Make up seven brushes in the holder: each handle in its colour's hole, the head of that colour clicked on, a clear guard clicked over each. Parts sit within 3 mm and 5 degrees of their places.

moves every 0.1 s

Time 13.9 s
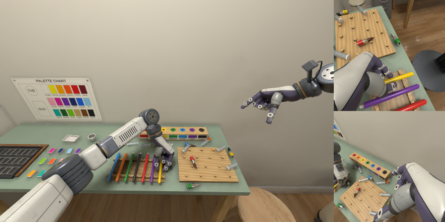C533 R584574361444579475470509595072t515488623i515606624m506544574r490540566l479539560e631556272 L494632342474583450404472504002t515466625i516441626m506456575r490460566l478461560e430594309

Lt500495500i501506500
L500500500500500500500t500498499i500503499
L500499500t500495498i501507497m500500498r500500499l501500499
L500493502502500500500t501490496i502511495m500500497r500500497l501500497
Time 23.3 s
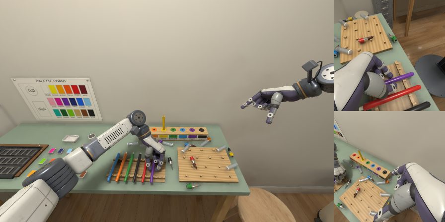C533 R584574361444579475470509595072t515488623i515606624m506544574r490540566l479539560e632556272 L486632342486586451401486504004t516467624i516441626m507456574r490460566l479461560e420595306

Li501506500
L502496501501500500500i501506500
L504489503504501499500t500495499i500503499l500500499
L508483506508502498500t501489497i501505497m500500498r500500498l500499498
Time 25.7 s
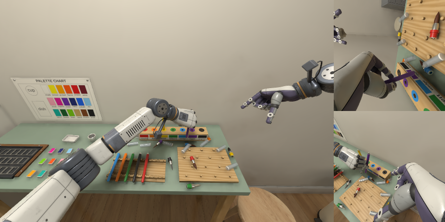C533 R584574361444579475470509595072t515488623i515606624m506544574r490540566l479539560e632556272 L528608384526572564406503535001t515466624i516445625m507455562r490457556l478458551e436591311

L516501524518504494500
L512504524516504495500
L509506519514504496500
L504505512510503497500
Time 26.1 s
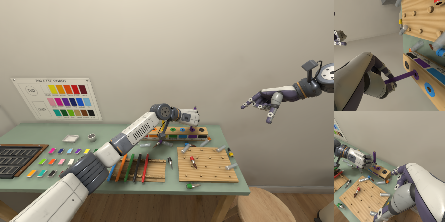C533 R584574361444579475470509595072t515488623i515606624m506544574r490540566l479539560e631556272 L533608393533556576408501540001t515466624i516445625m507455562r490457556l478458551e442594310

L501502505
hold
hold
L500501500
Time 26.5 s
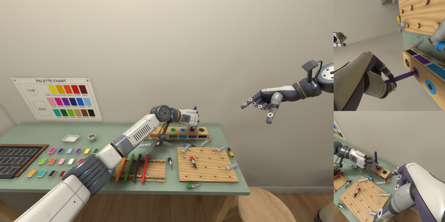C533 R584574361444579475470509595072t515488623i515606624m506544574r490540566l479539560e632556272 L534609396536550579409500542001t515466624i516445625m507455562r490457556l478458551e443595309

L500500500501500500500
L500498500503500498500
L500497500506500496500
L501500499507500494500
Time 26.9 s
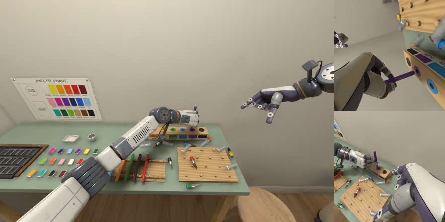C533 R584574361444579475470509595072t515488623i515606624m506544574r490540566l479539560e632556272 L534608396538544581409501542001t515466624i516445625m507455562r490457556l478458551e442597308

L501503499507500494500
L500504500
L500502500502500499500
L500500500
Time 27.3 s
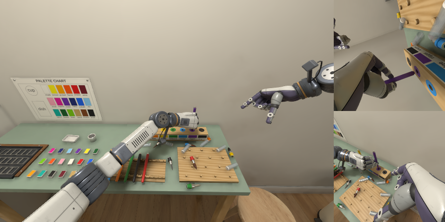C533 R584574361444579475470509595072t515488623i515606624m506544574r490540566l479539560e632556272 L534609395540538583409503542001t515466624i516445625m507455562r490457556l478458551e442601306

L500500500
hold
L500501500
L500503500
L499504500t503490497
L499504501
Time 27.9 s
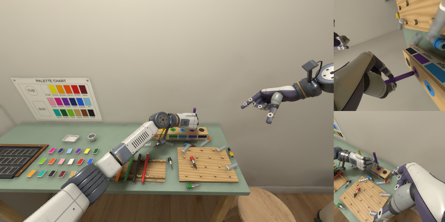C533 R584574361444579475470509595072t515488623i515606624m506544574r490540566l479539560e632556272 L534610396540538583409503542001t515466624i516445625m507455562r490457556l478458551e442601306

L500505501
L500505500
L500504500
hold
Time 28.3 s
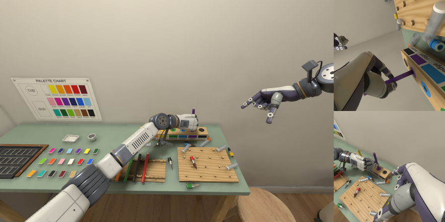C533 R584574361444579475470509595072t515488623i515606624m506544574r490540566l479539560e631556272 L534612396540538583409503542001t516466624i516445625m507455562r490457556l478458551e442602306

hold
hold
L500507499
L501513499
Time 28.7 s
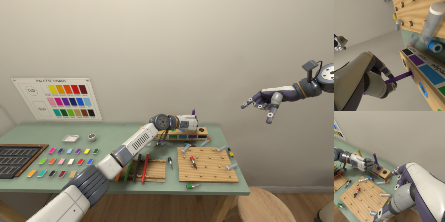C533 R584574361444579475470509595072t515488623i515606624m506544574r490540566l479539560e632556272 L534614396539539583409503542001t516466624i516445625m507455562r490457556l478458551e442602305

L501518499
L501518500
L500518500
L500514500t501492498i501508497
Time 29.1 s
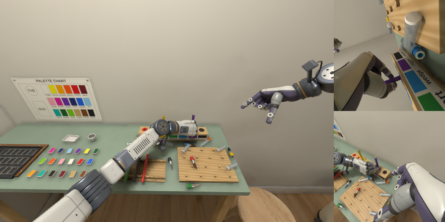C533 R584574361444579475470509595072t515488623i515606624m506544574r490540566l479539560e632556272 L534621396540538583409503542001t516466624i516445625m507455562r490457556l478458551e444605303

L501508499t500497499i500503499
Lt500501500i500499500
L500501500t501503500i500497500
Lt501505500i499495500
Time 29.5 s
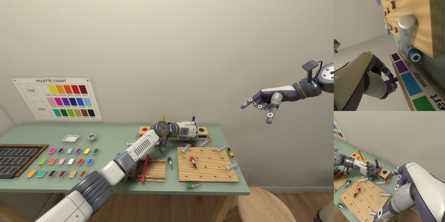C533 R584574361444579475470509595072t515488623i515606624m506544574r490540566l479539560e632556272 L534622395540538583409503542005t516469624i516443625m507455562r490457556l478458551e444606303

Lt500507500i499490500m500501505r500500503l501502502
L500499500t499503500i499492500m500501504r500501504l500501503
Lm500501507r500502507l500502505
L499499499499500500500t500498500i499500500m499500504
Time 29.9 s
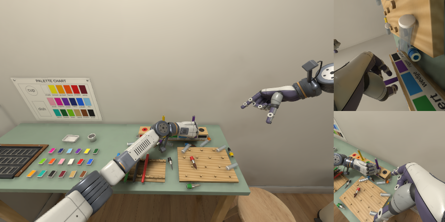C533 R584574361444579475470509595072t515488623i515606624m506544574r490540566l479539560e632556272 L534622395540538583409503542013t515473624i515434625m507456569r490459562l478460555e444606303

L496497494497499501500t500498500i500501500m499499504r500500503l500500502e489497502
L492494488493498502500m500500502r500500502l501500502e480494503
L487491482488497504500m500500502r500500502
L484490478484496505500m500500502l500500502
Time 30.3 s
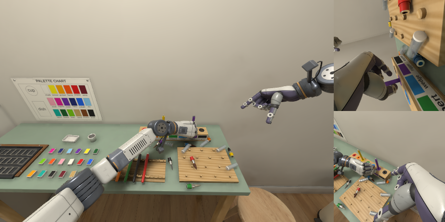C533 R584574361444579475470509595072t515488623i515606624m506544574r490540566l479539560e632556272 L530620390535550579408504538011t515471624i515434625m506456571r490459565l479460558e438604304

L481491476481496506500m500500502r500501501l500500502
L480492477480496506500m500500502
L479493479481496506500
L479494479481496506500m500500501
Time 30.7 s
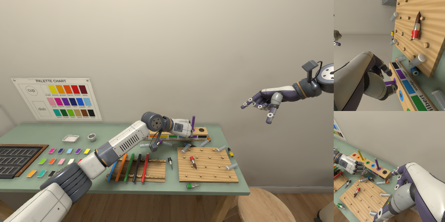C533 R584574361444579475470509595072t515488623i515606624m506544574r490540566l479539560e632556272 L522618380526572565405506531011t515471624i515435625m506456574r490460566l478460559e429600305

L479494479481496506500
L478495479480495506500
L477496480480495506500
L478497481481496506500
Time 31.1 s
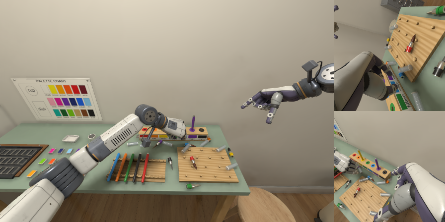C533 R584574361444579475470509595072t515488623i515606624m506544574r490540566l479539560e632556272 L512617370515589543403505523011t515471624i515435625m506456574r490460566l479460559e423595306

L478497481481496507500
L478498481481496507500
L477499482481496506500
L476499482481495506500
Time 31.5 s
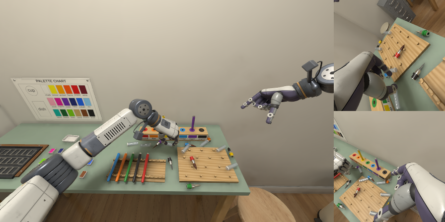C533 R584574361444579475470509595072t515488623i515606624m506544574r490540566l479539560e631556272 L502616361505598519401502517011t515471624i515435625m506456574r490460566l479460559e420592307

L476500482481495506500
L477501482481496506500
L476503482480496506500
L477504482481496506500
